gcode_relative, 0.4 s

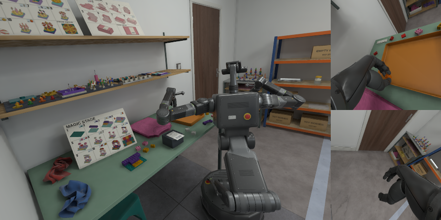R 449 -301 133, 0 0 -100, 100 0 0, 44, tips 15 17 125, 24 76 125, 6 76 125, -10 40 66, -21 39 60. L 320 451 137, 0 -1 -100, -100 0 0, 8, tips 15 -33 124, 24 -54 125, 6 -57 126, -10 -43 56, -22 -42 51. Base. Camera -1104 392 648, 94 10 -34, 7 -99 -9

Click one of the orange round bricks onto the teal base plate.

T1 G91 G1 X0.6 Y0.0 Z-0.3 A0.0 B0.0 C0.0 S43.9
T2 G91 G1 X0.9 Y0.4 Z-0.2 A0.0 B0.0 C0.0 S0.0
M100 (base) -3.0 -1.4 2.0
